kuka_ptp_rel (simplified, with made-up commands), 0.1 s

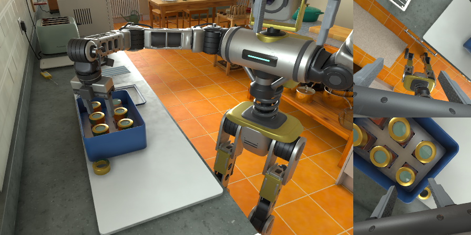R joints 95 44 -85 72 -89 107 1, 511 -314 179, -13 -6 -99, -45 89 0, 63. L joints 163 21 -133 73 -28 108 -144, 369 163 481, 0 0 -100, 0 -100 0, 110. Torso joints 474. Base. Camera 878 343 615, -62 -56 -54, -67 74 -1

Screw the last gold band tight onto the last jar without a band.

R: PTP_REL {A1 -0.68, A2 -4.12, A3 -0.70, A4 -4.78, A5 -1.04, A6 -0.66, A7 -4.55}
L: PTP_REL {A1 0.04, A2 0.06, A3 0.00, A4 0.22, A5 0.00, A6 -0.13, A7 0.08}
